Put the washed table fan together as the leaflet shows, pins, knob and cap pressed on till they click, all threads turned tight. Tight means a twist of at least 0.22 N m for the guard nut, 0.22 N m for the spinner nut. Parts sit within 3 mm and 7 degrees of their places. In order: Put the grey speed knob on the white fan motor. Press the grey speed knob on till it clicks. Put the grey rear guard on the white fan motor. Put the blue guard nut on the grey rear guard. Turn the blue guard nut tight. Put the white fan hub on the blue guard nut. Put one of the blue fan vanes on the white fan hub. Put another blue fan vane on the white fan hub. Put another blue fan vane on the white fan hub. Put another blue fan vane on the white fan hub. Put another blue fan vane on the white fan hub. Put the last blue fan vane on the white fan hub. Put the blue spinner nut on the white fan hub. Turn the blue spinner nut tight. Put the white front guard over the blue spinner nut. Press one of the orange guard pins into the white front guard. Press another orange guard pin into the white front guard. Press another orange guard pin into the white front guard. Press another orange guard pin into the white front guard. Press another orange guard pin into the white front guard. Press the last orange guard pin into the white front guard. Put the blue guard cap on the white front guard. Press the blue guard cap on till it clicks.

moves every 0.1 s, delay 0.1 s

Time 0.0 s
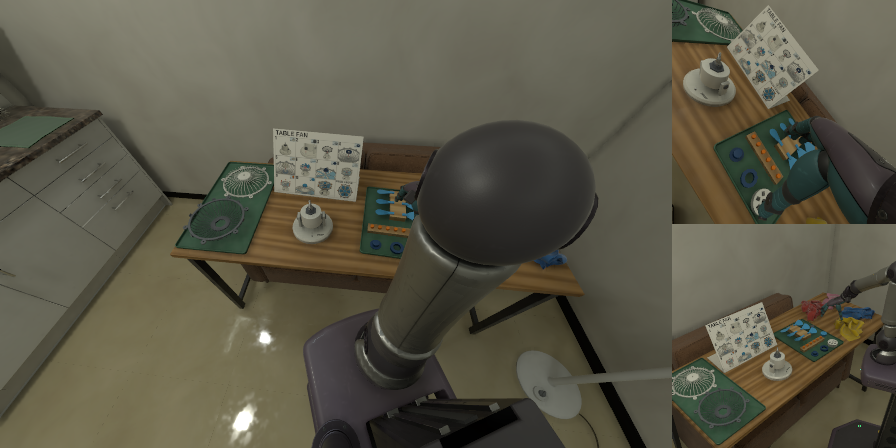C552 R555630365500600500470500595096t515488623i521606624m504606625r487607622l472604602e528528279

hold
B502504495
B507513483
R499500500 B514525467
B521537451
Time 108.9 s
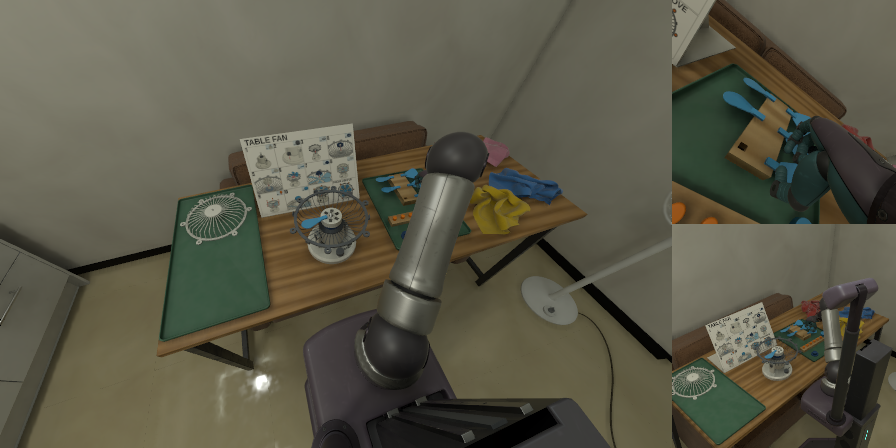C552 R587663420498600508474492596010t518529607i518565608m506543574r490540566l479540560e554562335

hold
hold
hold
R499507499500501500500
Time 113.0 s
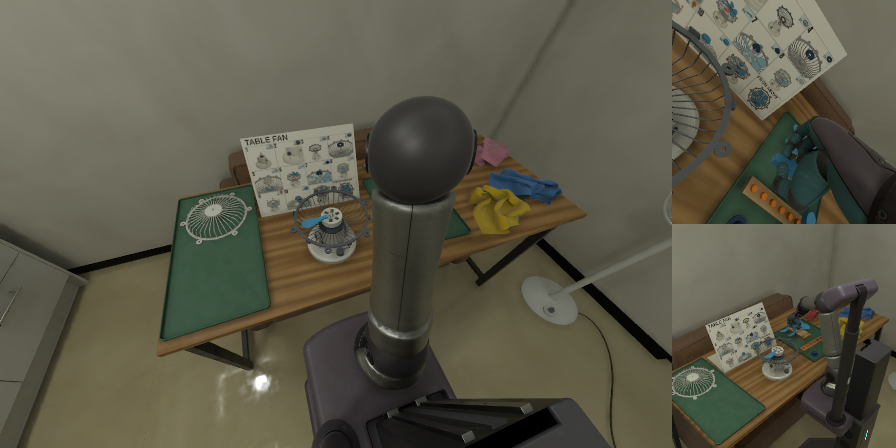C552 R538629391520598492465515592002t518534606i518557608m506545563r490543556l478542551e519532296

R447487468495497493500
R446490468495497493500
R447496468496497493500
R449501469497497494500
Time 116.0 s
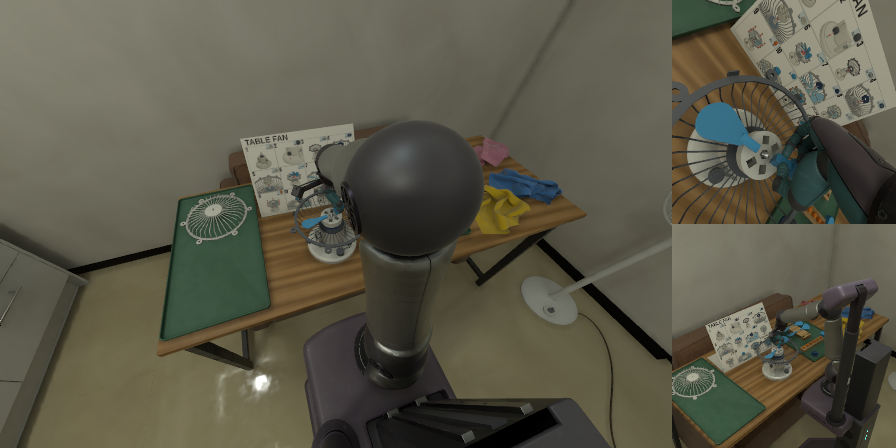C552 R501633370534593484463528588002t518534606i518557608m506545563r490543556l478542551e514529282

R504502498505500513500
R506504497506500518500
R507506496507500520500
R507507497507499519500
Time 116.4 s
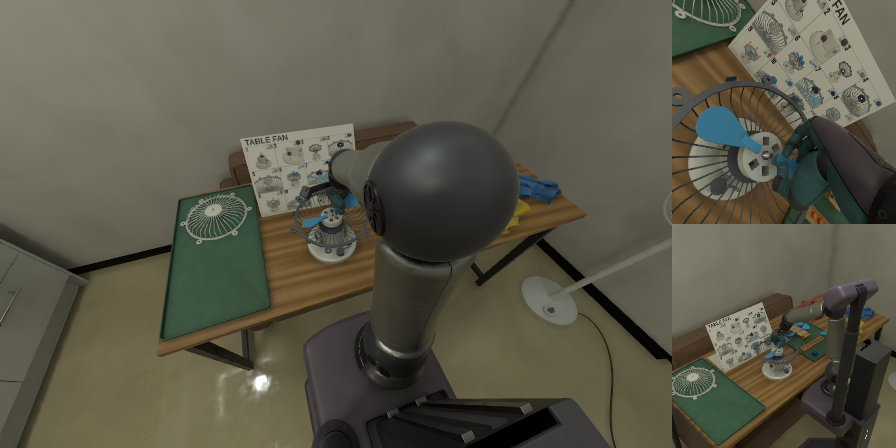C552 R501634370518598490459517589001t518534606i519556608m506545562r490543556l478542551e518529280

R507508498506498516500
R505506499504498510500
hold
hold
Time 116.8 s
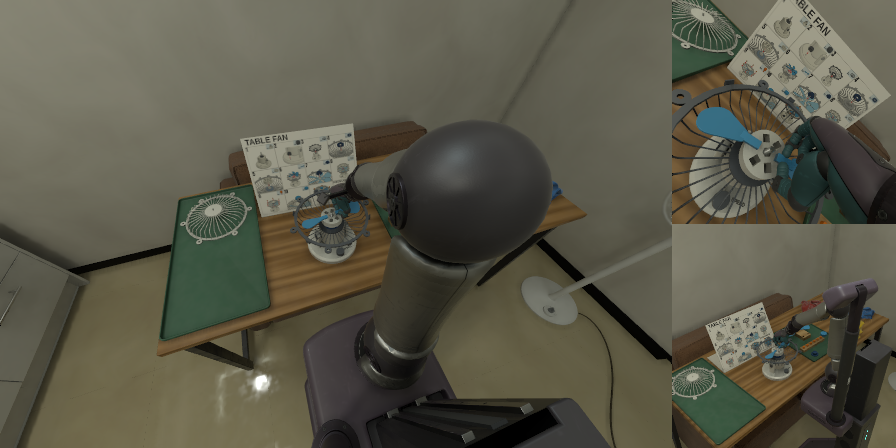C552 R502636369501600496455504589001t518534606i518556608m506545562r490543556l478542551e522528280

hold
hold
Rt500504498i501496498
Rt499500500i500499500
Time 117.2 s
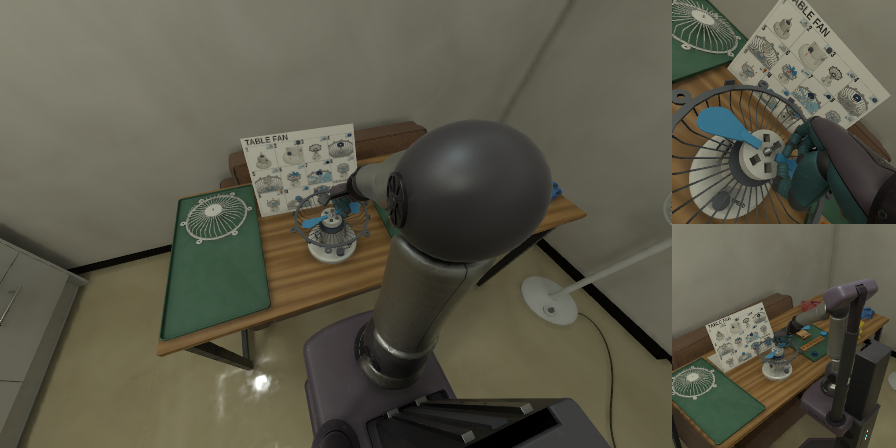C552 R503637369501600496455504589001t518534606i518556608m506545562r490543556l478542551e522528280

Rt500498500i500502500
Rt500495501i499504500
Rt500493501i499508499m500499503r500499502l500499501
Rt500495500m500499506r500497503l501497503
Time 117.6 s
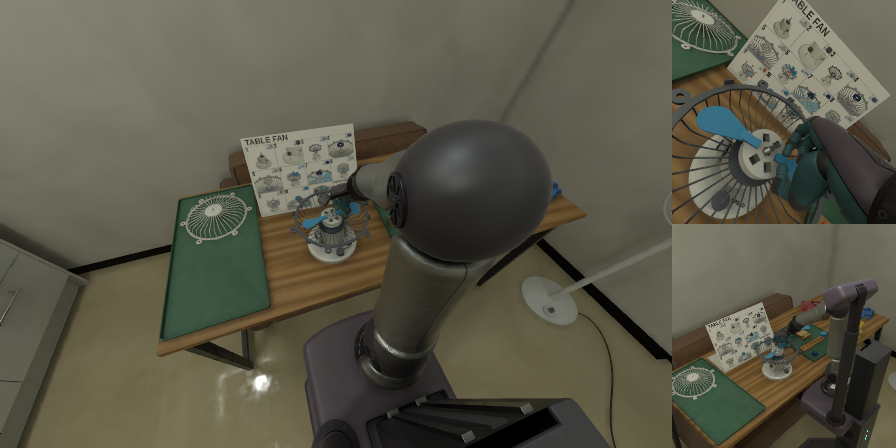C552 R503637369501600496455504589006t518531606i518559608m506545563r490543556l478542551e522528280

Rt500499500r500498506l501498505
Ri500501500m500500506r500499504
R501492500t500502500m500500506r500500503l500500502
R502479501m500499505r500500502l500500502
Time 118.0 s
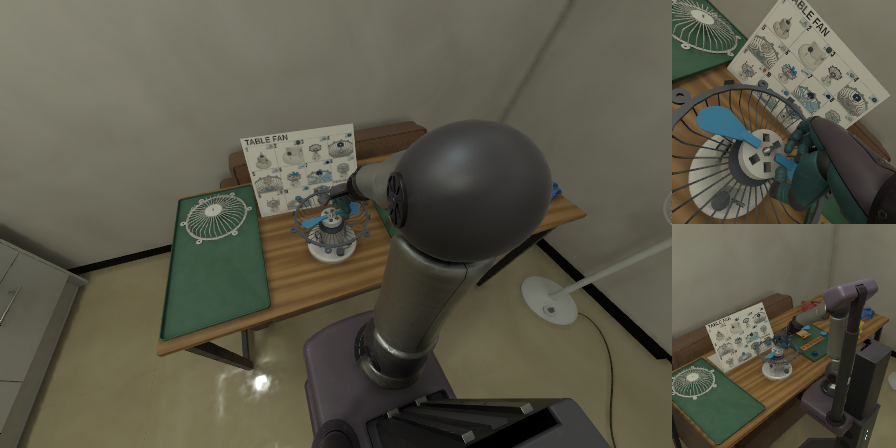C552 R503636369501600496455504589011t518528607i518565608m506544570r490541561l479539556e522528280

R511472510501501499500m500500502r500500502
R524476523502502497500m500500501r500500502
R537488535503503495500m500500501r500500502l500500502
R543501542503504494500r500500502
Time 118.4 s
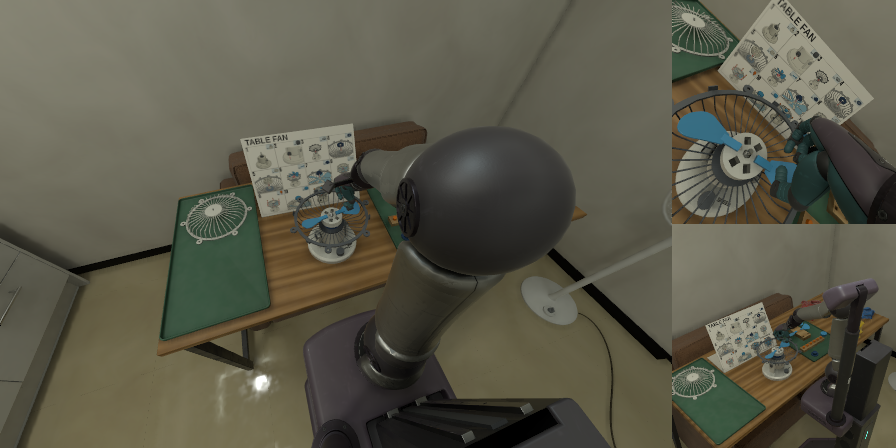C552 R507628375503600498457503590010t518530606i518565608m506544573r490540563l479539557e524528278

R545511543502504494500r500500502
R545517543502505495500
R545521543502504497500l501500501
R545523542502504498500
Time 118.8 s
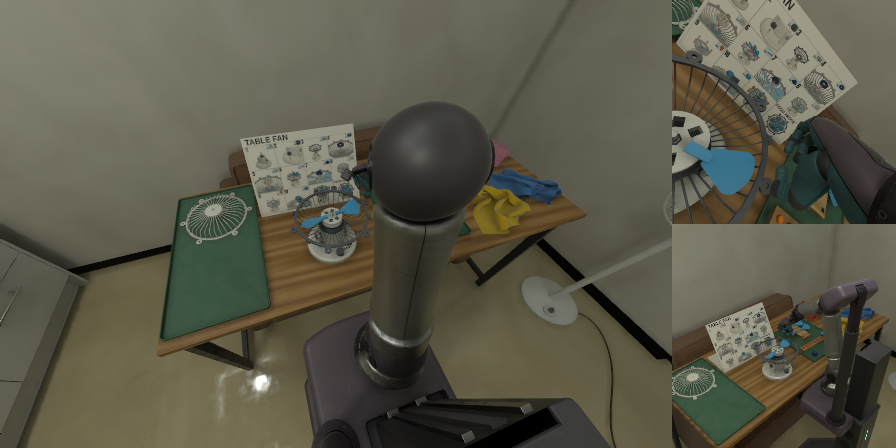C552 R523632390509600500462504592009t518530606i518565608m506543574r490540566l478539559e519530291

R545524541502504500500e505519553
R544525541503504501500
R544526541503504502500
R544527540503504503500
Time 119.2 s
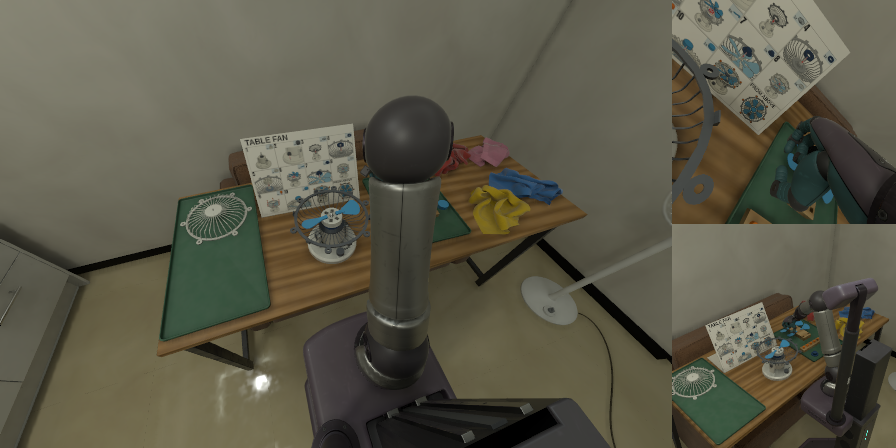C552 R539641405510600501466502594009t518530606i518565608m506543574r490540566l479539560e520537310

R543528540503504504500
R543529539503504506500
R543530539503504506500
R542530538504504506500
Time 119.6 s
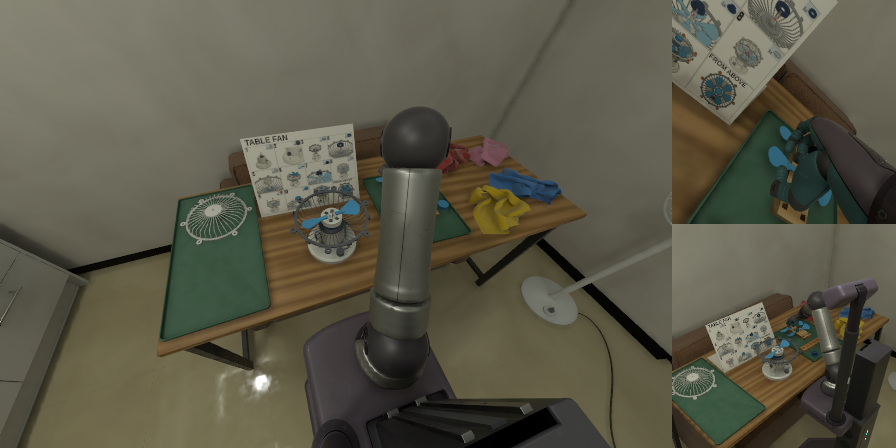C552 R554651419504600504470498595009t518530606i518565608m506543574r490540566l479539560e529547326

R537527535504503505500e529539533
R531523528503502504500e523535526
R521516519502501503500
R511508509
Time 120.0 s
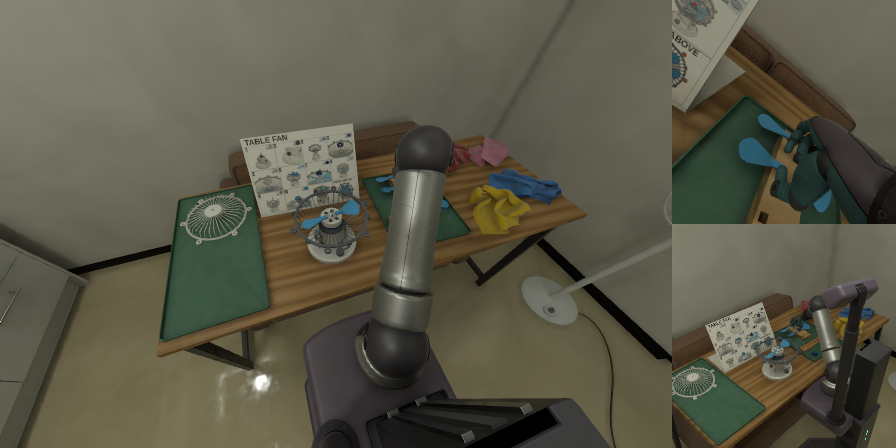C552 R566661431498600507474493596009t518530606i518565608m506543574r490540566l479539560e540561338

R503502503
hold
hold
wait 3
R499498499
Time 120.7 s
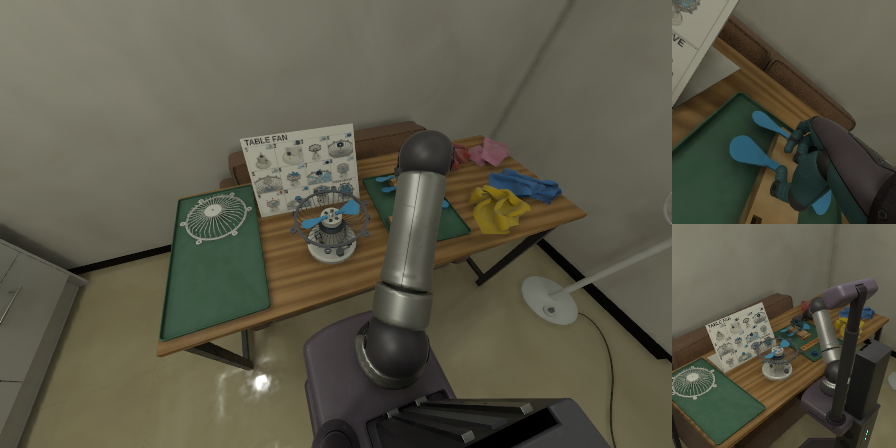C552 R568662433497600508474492596009t518530606i518565608m506543574r490540566l479539560e542564340

hold
hold
hold
R498508498
R498517498500501500500
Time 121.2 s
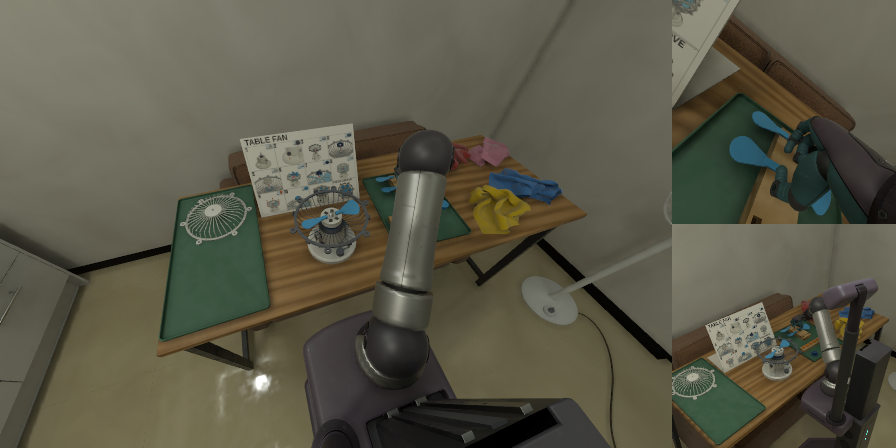C552 R567662433498600508474492596009t518530606i518565608m506543574r490540566l479539560e542564340

R498521497
R499518498
R499511499
hold
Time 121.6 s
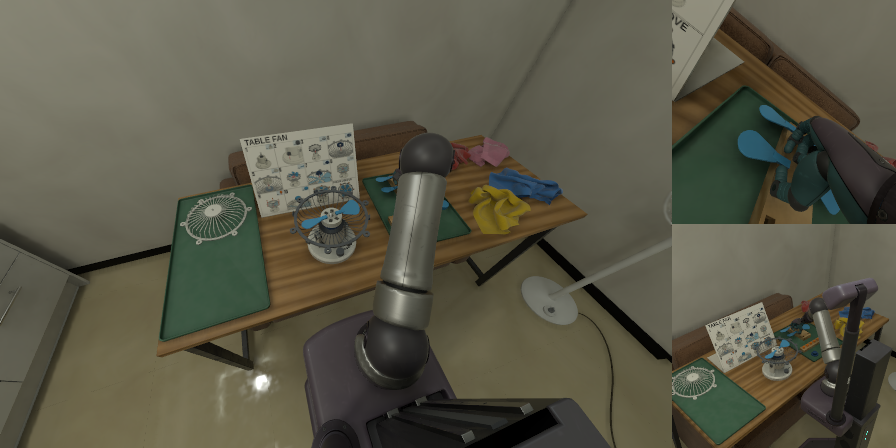C552 R567669432497600507475492597009t518530606i518565608m506543574r490540566l479539560e543566341

hold
hold
R500501499t500504501i501495500
hold
Ri501495500
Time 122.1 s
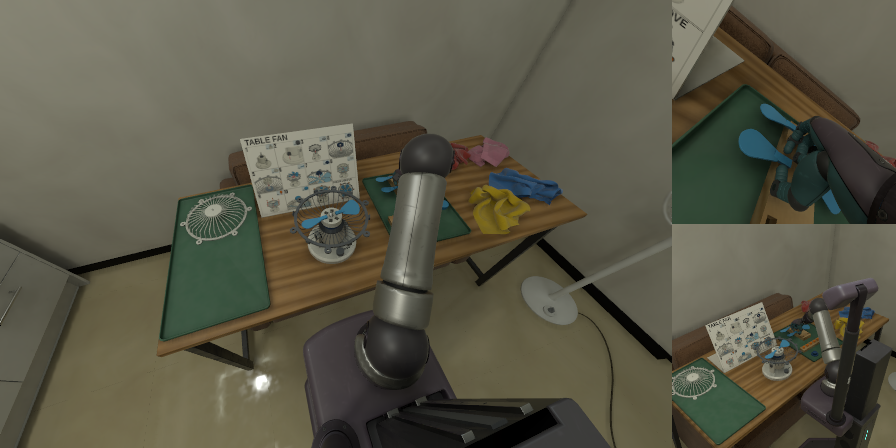C552 R567669433498600507475492597007t518531606i518563608m506543574r490540566l479539560e544567342

Rt500502500i500495500
Ri500495500
Rt500498500i500500499
Rt500500499i500498498m500500499r500500499l500500499
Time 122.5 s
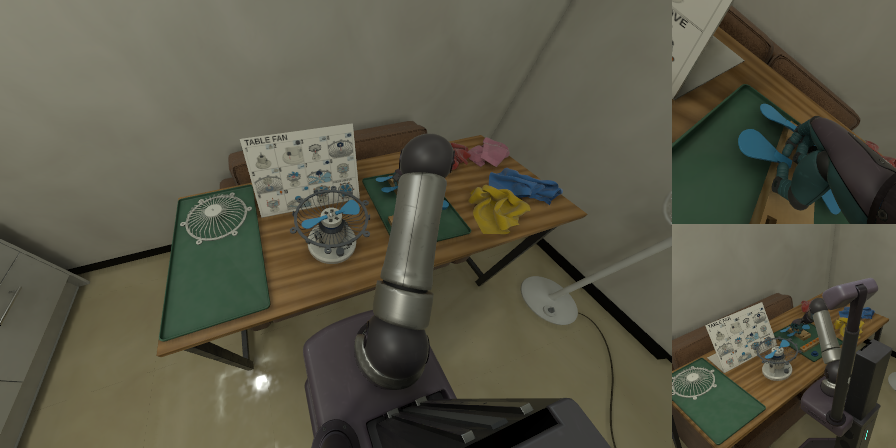C552 R567669433498600507475492597002t518534606i518558608m506543574r490540566l479539560e544567342

Rt501503498i501496497m500500497r500500497l500500497
Rt501505498i501493497
Rm500500497r500500497l501500497
Rt500506498i501492497m500500497r500500497l501501497
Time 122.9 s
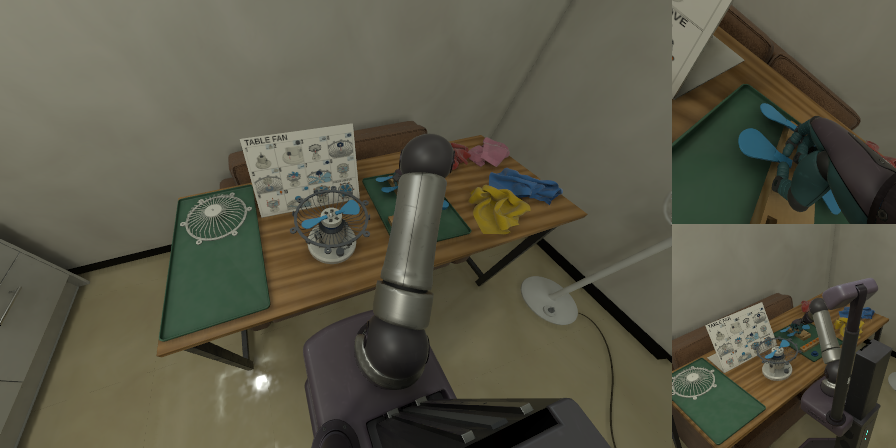C552 R567669433498600507475492597001t518534605i518558607m506543571r490540563l479539557e544567342

Rm500500497
R500496499m500500497r500500497l500500498
R500487499m500500497r500500497l500500498
R498475498
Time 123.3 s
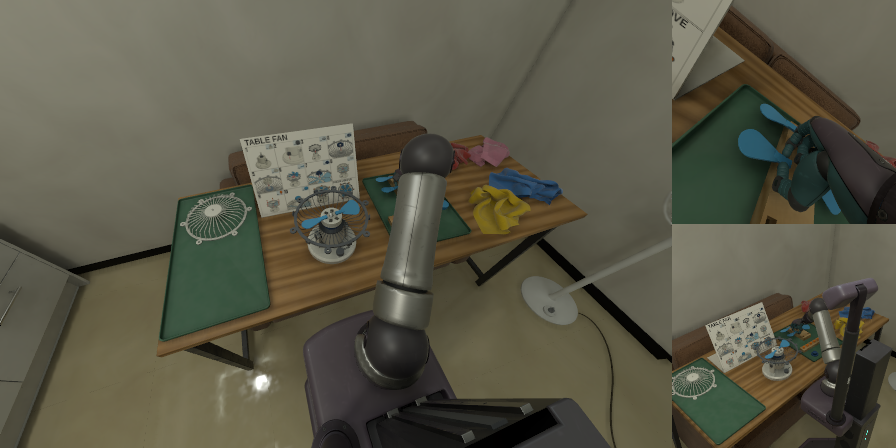C552 R567669432497600507475492597001t518534606i518557608m506544568r490540560l479540554e544567342

R496461496500499500500m500500497r500501498l500501498
R491453490499496500500
R483450482497491500500e483473481
R475452474495487501500m500501498r499501499l500501499e482472478
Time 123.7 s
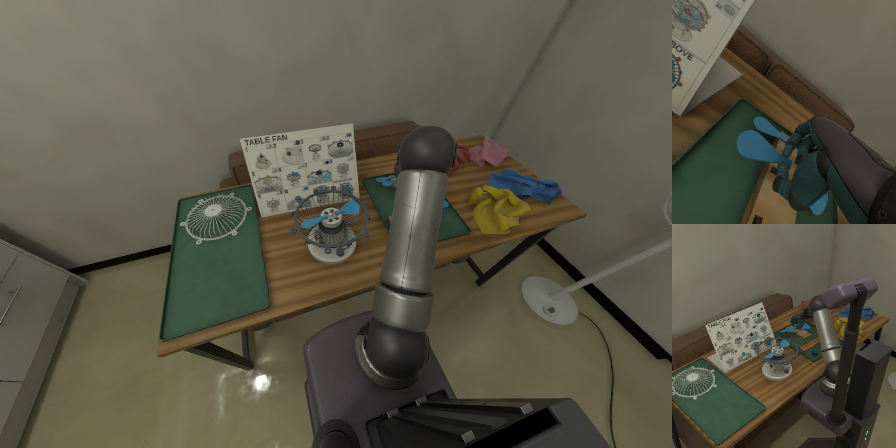C552 R565656431497600507472493596001t518534606i518557608m507544565r491541558l479540552e541561338

R468456468494483501500e483473477
R465461464493481502500
R463466462492479501500r500501499
R462470462492479501500
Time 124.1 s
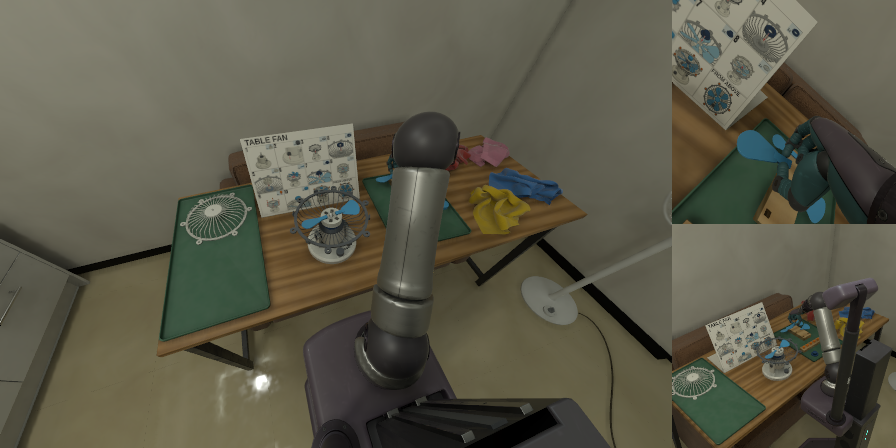C552 R554641420496600499454499589001t518534606i518557608m507545563r490542557l478541551e535551330

R462474462492479500500
R462477461492479500500
R461479461492478499500
R461481461492478499500
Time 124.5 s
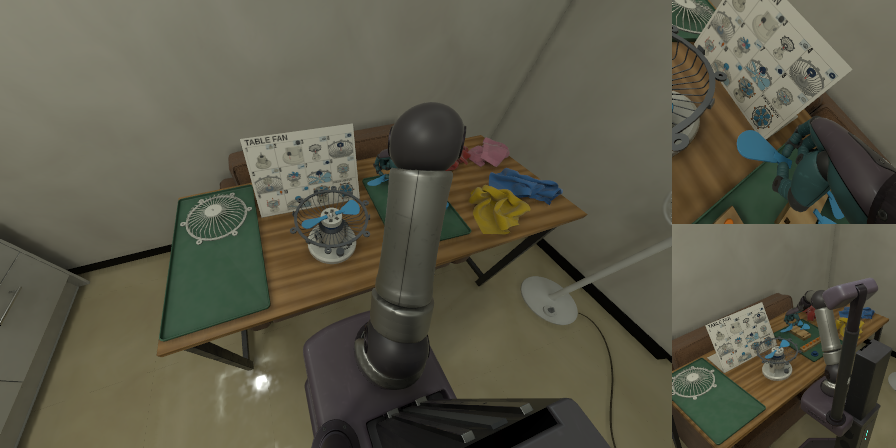C552 R539631404498599488431507572001t518534606i518557608m507545563r490542556l478541551e530542320

R460483462492478499500
R460485461492479498500
R460486461492479497500e485491482
R460488460492479497500e484491482
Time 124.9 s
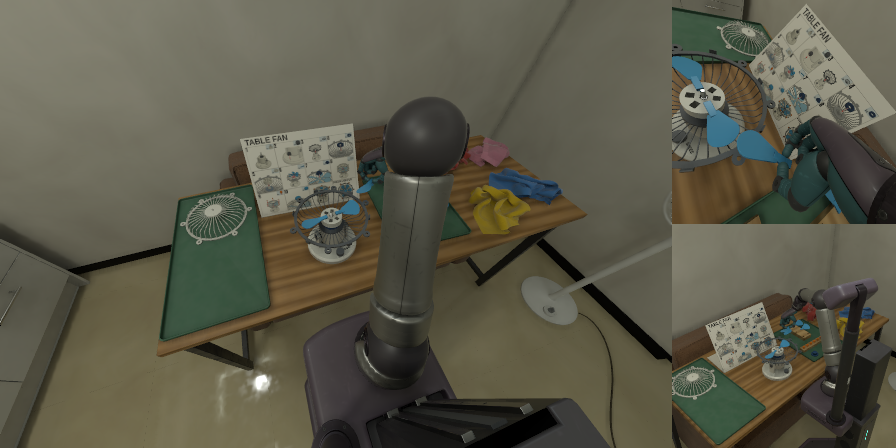C552 R527626393504598480417514553001t518534606i518557608m507545563r490542556l478541551e527539314

R459490459492479497500
R459492459493479496500
R458495458494479496500
R457498457494479496500
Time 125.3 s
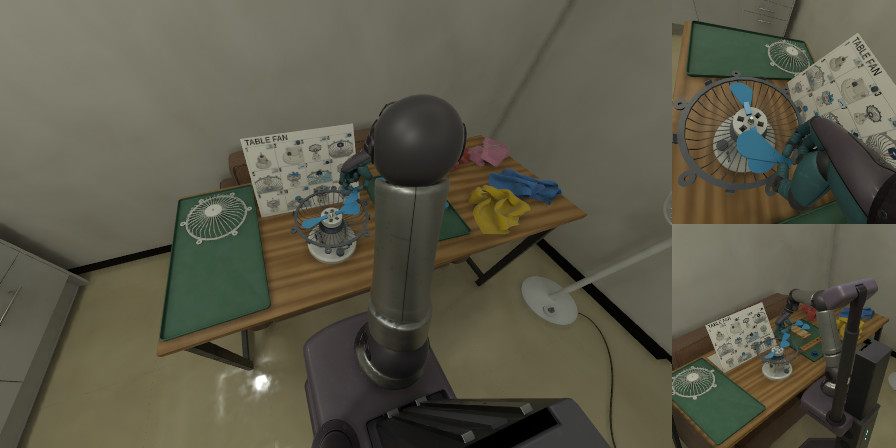C552 R513623378514596474407522529001t518534606i518557608m507545563r490542556l478541551e522536307

R457504456494480496500
R461509460495484496500
R469513468497489497500
R480512479498494498500
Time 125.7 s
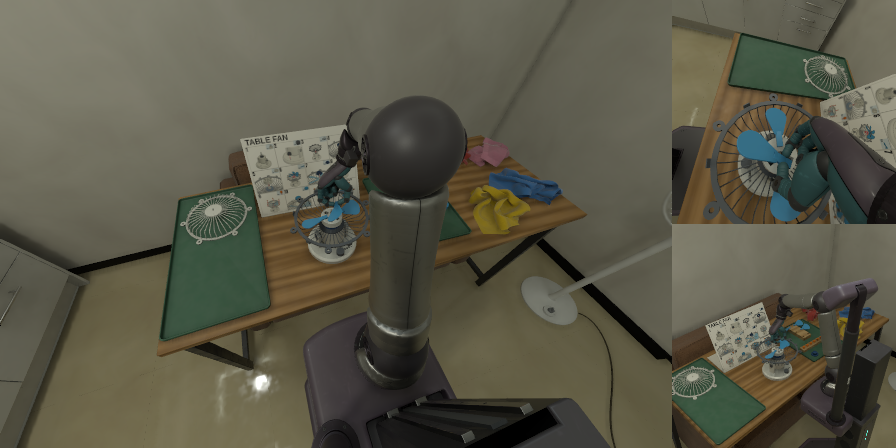C552 R499625364525593473404528506001t518534606i518557608m507545563r490542556l478541551e519533301

R491508489
R498503496500499500500
R501500498
hold
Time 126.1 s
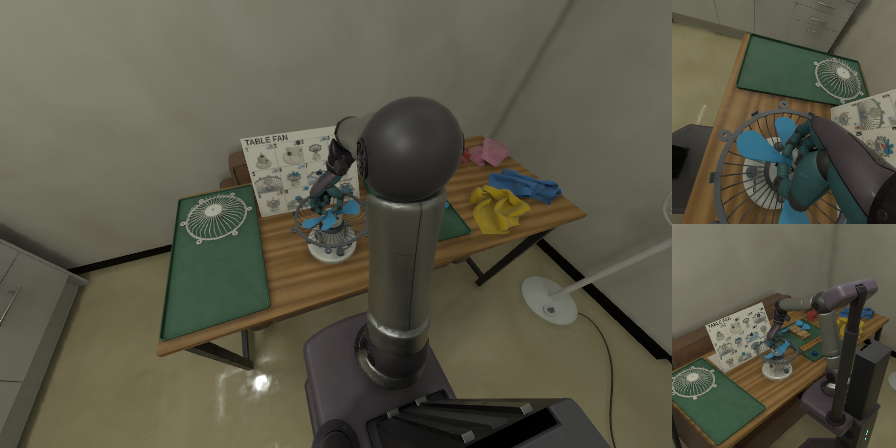C552 R495628360528592473404529501001t518534606i518557608m507545563r490542556l478541551e518533299

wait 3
R501500500
hold
hold
R501504501495504505500
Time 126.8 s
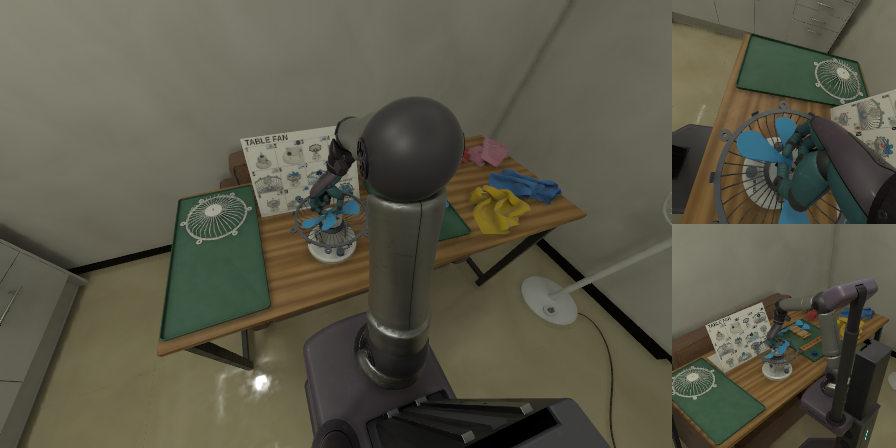C552 R495628360528592473404529502001t518534606i518557608m507545563r490542556l478541551e518533299

R501508501491507509500
R502511501491507509500
R501511500
R501509499
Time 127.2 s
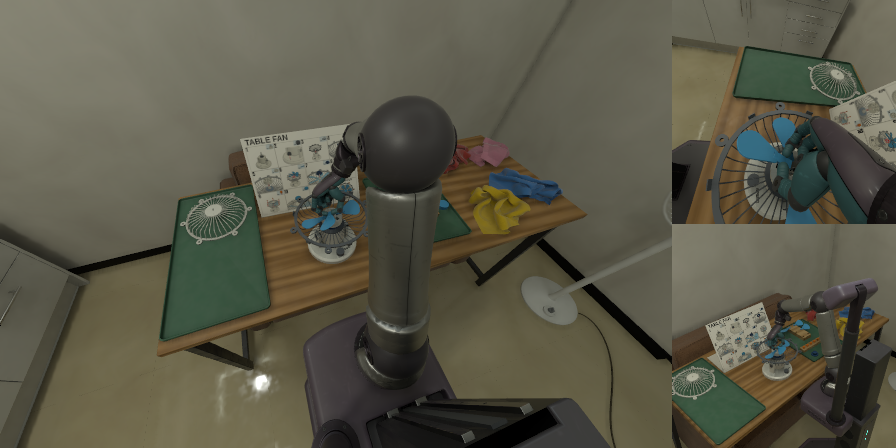C552 R495631360517591463402521506001t518534606i518557608m507545563r490542556l478541551e518535305

R500507499
R501505500
R500504500
R500502501
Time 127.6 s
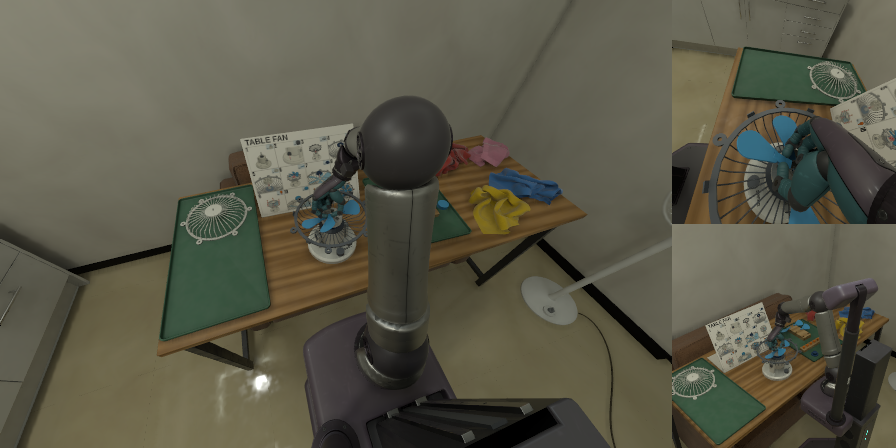C552 R495633360517591463402521506001t518534606i518557608m507545563r490542556l478541551e518535306

R499501502
R499501502
R499501502502500502500
R501501500506500505500
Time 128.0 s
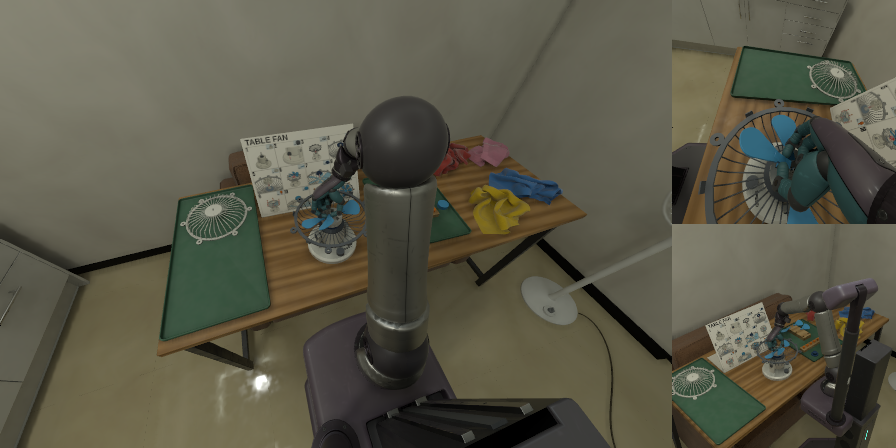C552 R494634361517591463402520506002t518534606i518557608m507545563r490542556l478541551e518536307

R503502497511500509500
R504503494515500512500
R505505493517500514500
R505507493515499513500
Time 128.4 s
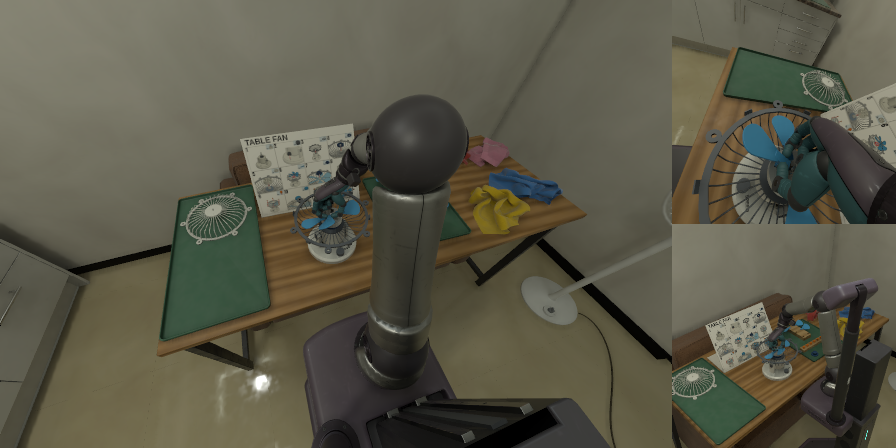C552 R495634361507597476401509508002t518534606i518557607m507545563r490542556l478541551e520534303

R505509494513498511500
R503508496508498507500
hold
hold
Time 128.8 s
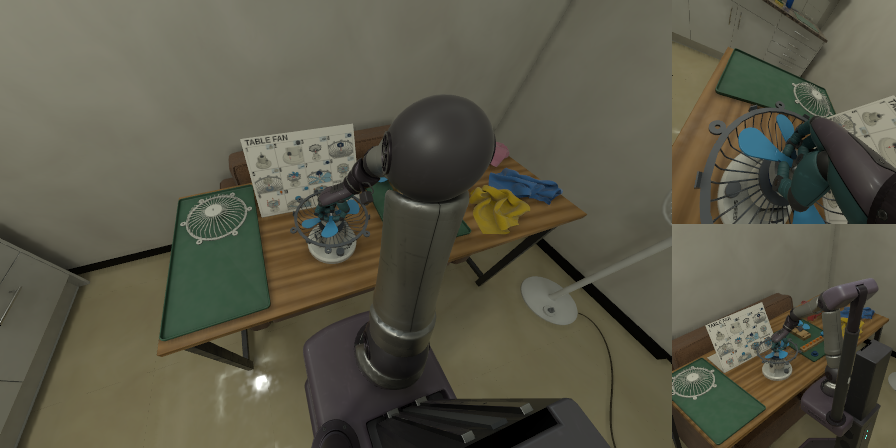C552 R495636360495599489400496506001t518535605i519557607m507545563r490542556l478541551e524532299

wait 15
R501500499500500500500
hold
hold
hold
hold
hold
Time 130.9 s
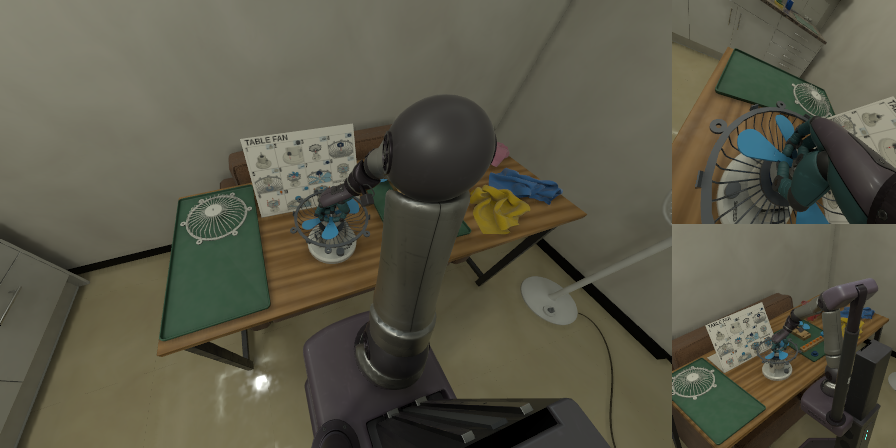C552 R495637360494599490400495506001t518535605i518557608m507545563r490542556l478541551e524532299

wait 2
Rt500504498i501495498
Rt500501499i500499499
Rt500499500i500501500
Rt500496502i500503500
Ri500503500
Rt500497501
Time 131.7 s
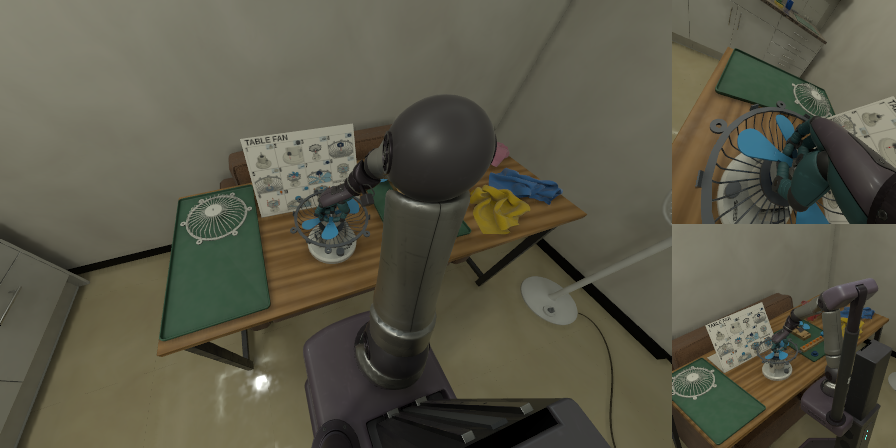C552 R495637360495599490400495506003t518534605i518559608m507545563r490542556l478541551e524532299

R500499499t500500499
hold
R501497499
R501492500501500500500
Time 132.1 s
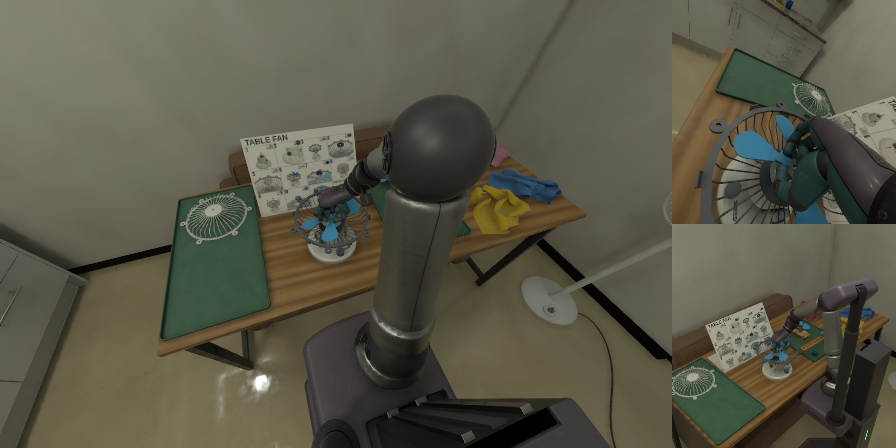C552 R495637360495599490400495506006t518531606i518561608m507545563r490542556l478541551e524532299

R502487501503500499500
R503486502507500497500i500501500m500499504r500498502l500499502
R503489502510500495500m500500506r500498506l500498505
R502494501508500496500m500500506l500499504
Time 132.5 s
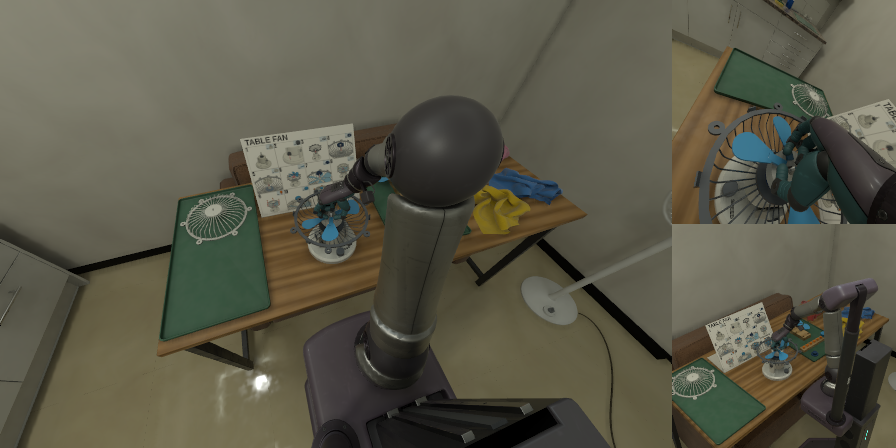C552 R496633360496600493400496506006t518532606i518561608m507544564r490542557l478541551e524531295

Rt500500501m500500506
R501499500501500499500m500499505r500500502l501500502
Rm500500504r500500502
Rr500500502l500500502
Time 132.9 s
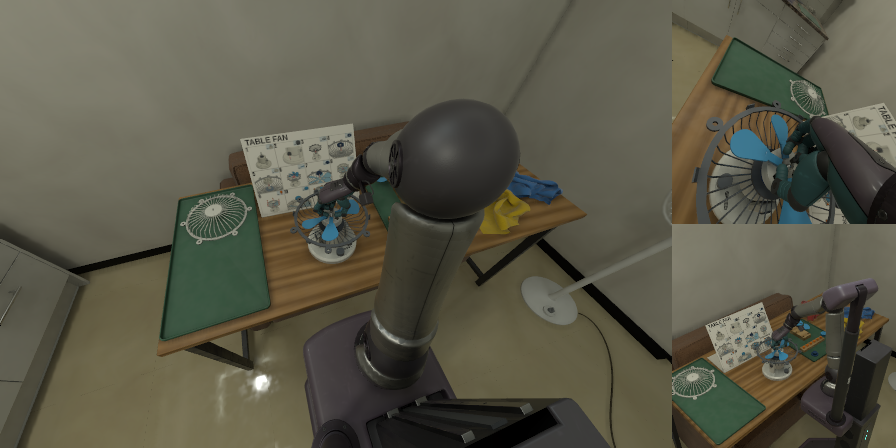C552 R496632361500600500400500506006t518532606i518562608m507544572r490540562l478540556e525530291

Rt500505500i500495500r500500503l500499503
Rm500500501
Ri500495500
hold
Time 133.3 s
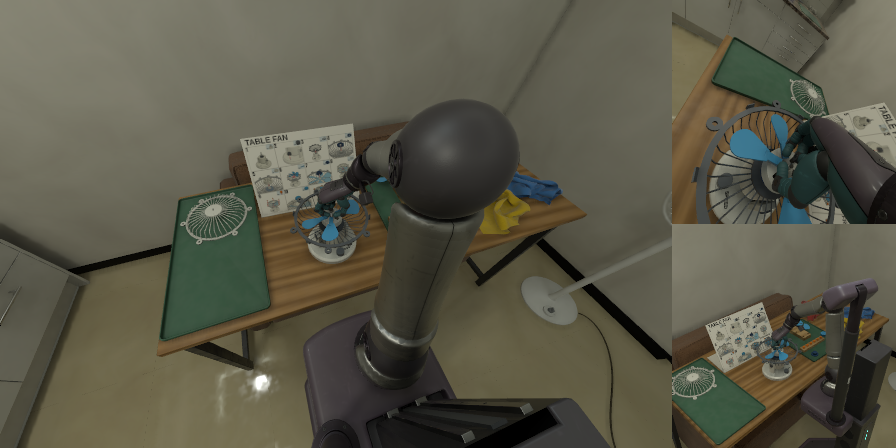C552 R496632361500600500400500506000t518536607i518558608m507544574r490540566l478539559e524530291

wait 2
Rt500500499i501497499m500500499
Rt500499500i500499500m499500500
R501500499t500501499i500497499m500500499r500500499l501500499
R501502499t500499500i500501500m500500501r500500501l501500500
R501505499t500501500
R501506499r500500501
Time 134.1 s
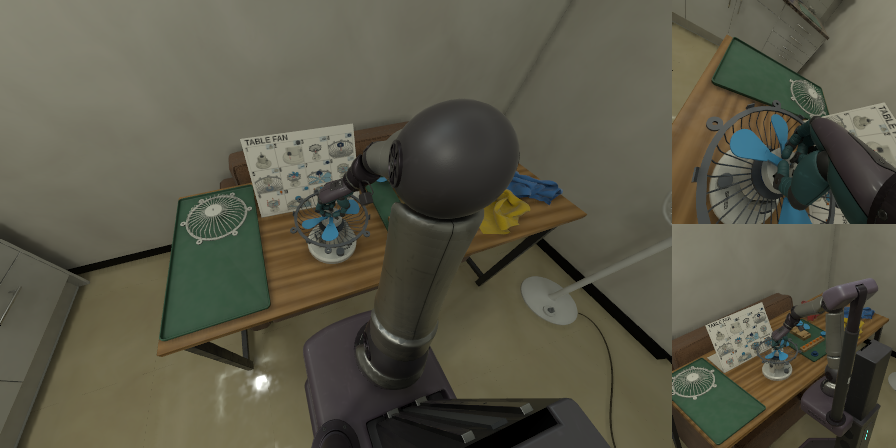C552 R496632361500600500400500506000t518537606i519554607m506543573r490540566l479539559e524530292

R501506499
R501505499
R500505499
R500505499
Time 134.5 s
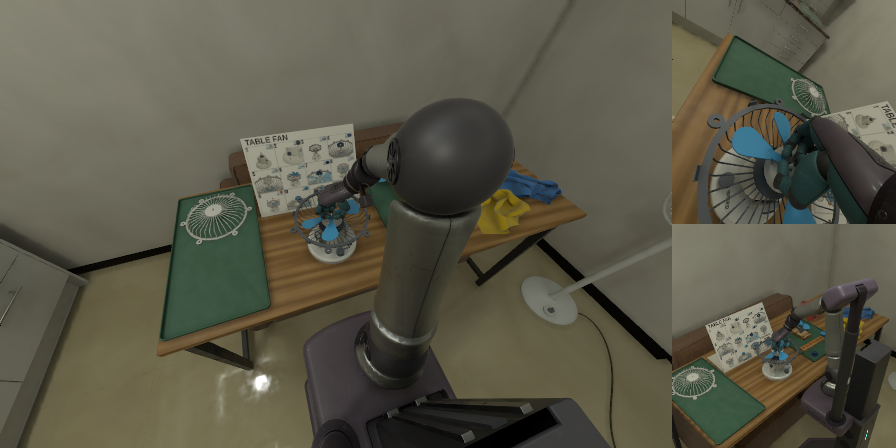C552 R496634361500600500400500506000t518537606i519556608m506544575r490540566l479539560e524530293

R500504499
hold
hold
R501498500t500498501i499502501
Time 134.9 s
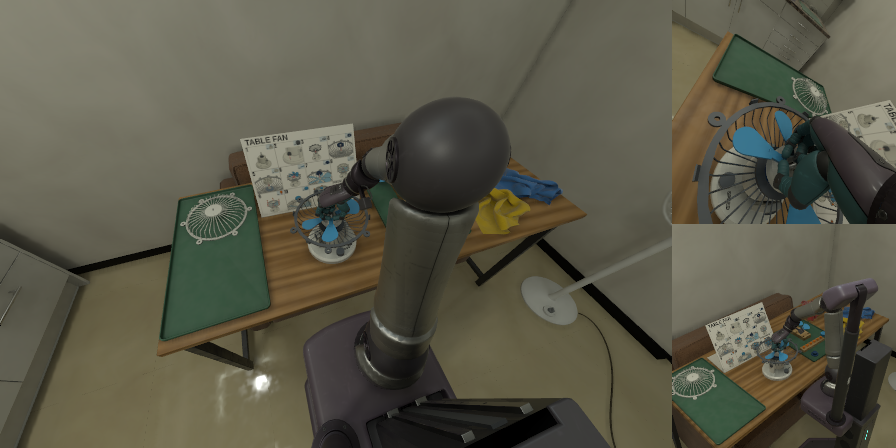C552 R496636361500600500400500506000t518538606i519556607m506544575r490540566l479539560e524531294

R503487501t500490500i498510500
R507475504500502500500i498512500
R519471515500507500500t500494500i499507500
R533477527500513501500i500501500
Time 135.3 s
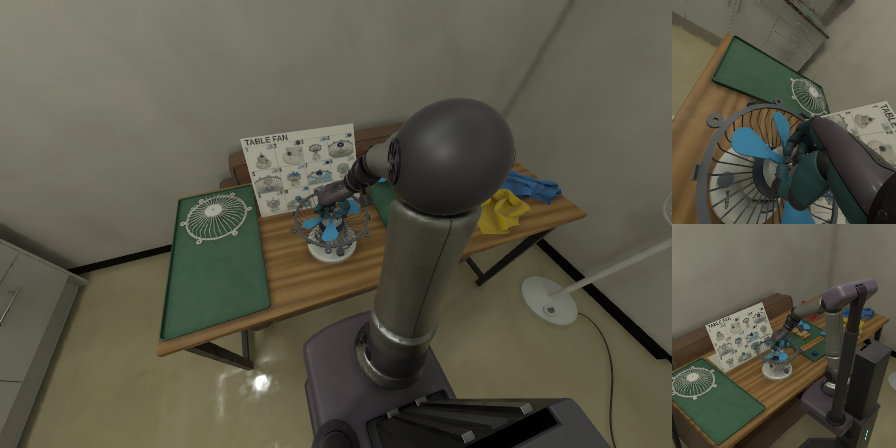C552 R497632362500600500400500507008t518530606i518564608m506544575r490540566l479539560e525530292

R544488537500518501500
R549498541500521502500
R550506542501522501500
R550510542501523501500
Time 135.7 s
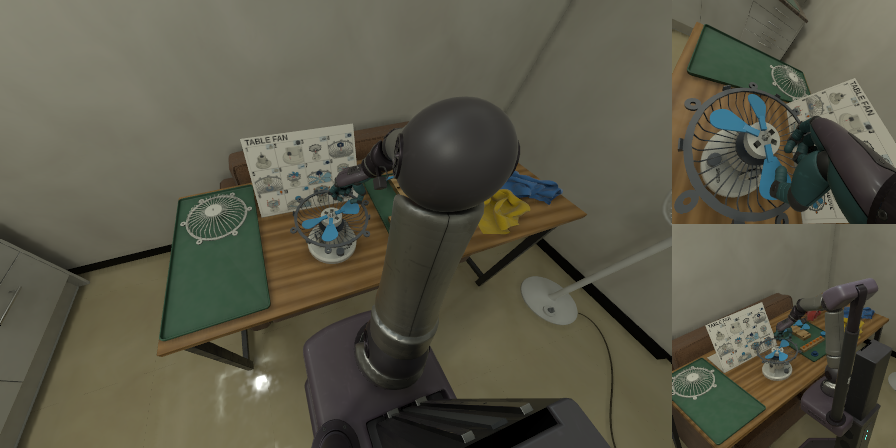C552 R510627373499600500403499525010t518529607i518565608m506544575r490540566l479539560e526531295

R549513542501522501500
R549514541501522501500
R548517540501522501500
R547518540502522501500
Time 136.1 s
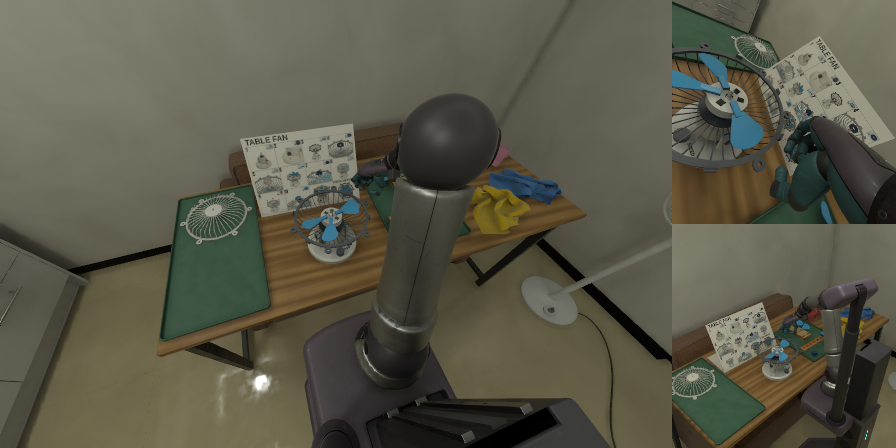C552 R527631388497600501414497550010t518529607i518565608m506544575r490540566l479539560e529535306

R547519540502522500500e509518533
R547520540502521500500
R546521539501521500500
R546522539501521501500
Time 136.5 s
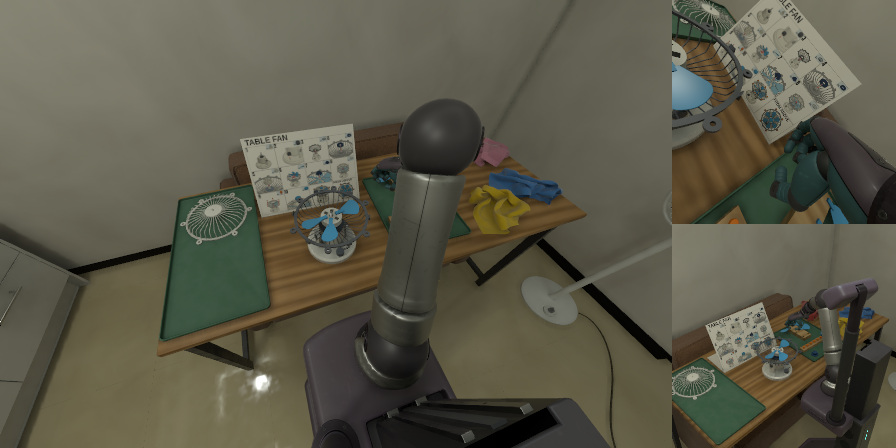C552 R544638403497600503430496571010t518529607i518565608m506544575r490540566l479539560e533541318

R546523539502520501500
R546524539502520500500
R545526538502519500500
R544527538502518500500e514535531
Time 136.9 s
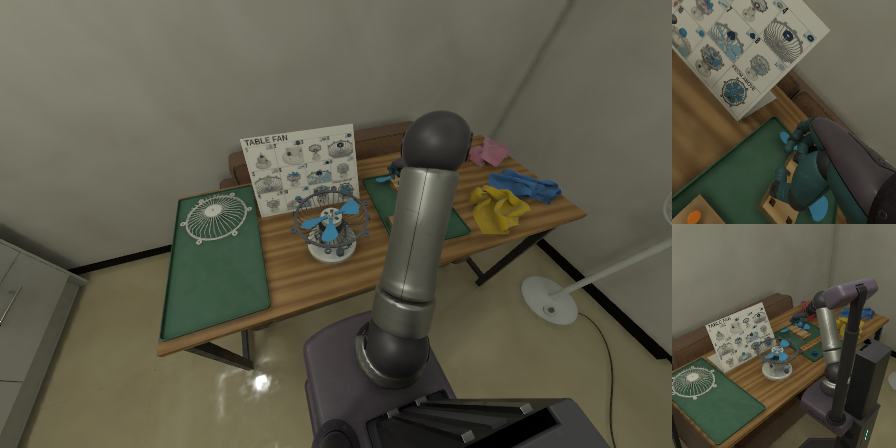C552 R560646417496600505450494586010t518529607i518565608m506544575r490540566l479539560e539551329

R543529537502516500500
R540529535502514500500
R533527529501511500500
R525523522501507499500
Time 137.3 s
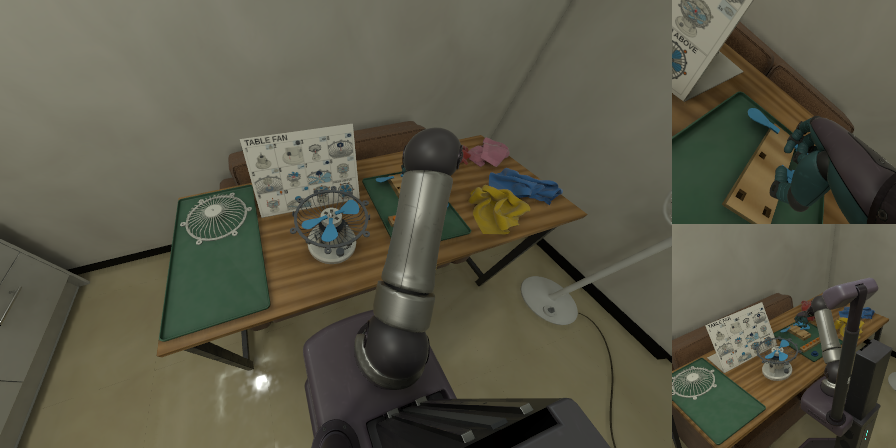C552 R575656430497600507468493595010t518529607i518565608m506544575r490540566l479539560e545564339

R514514512501504499500
R505506505
hold
hold
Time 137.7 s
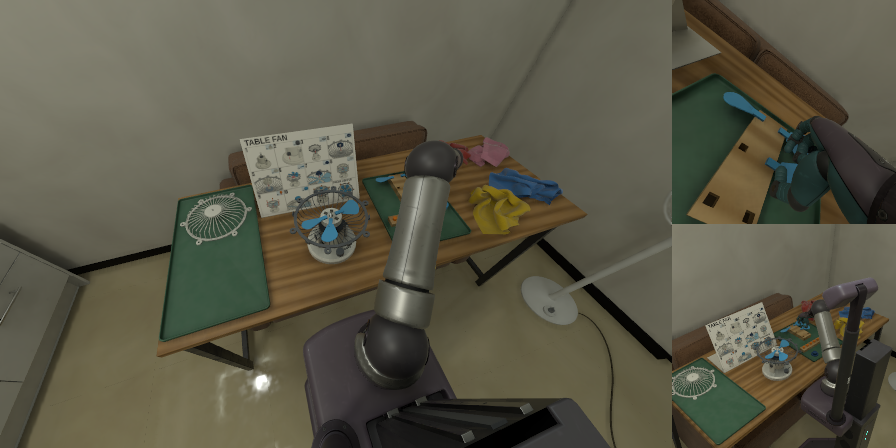C552 R582663436498600507475492596010t518529607i518565608m506544575r490540566l479539560e548572344

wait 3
R499499499
hold
hold
R499507499
R498516499
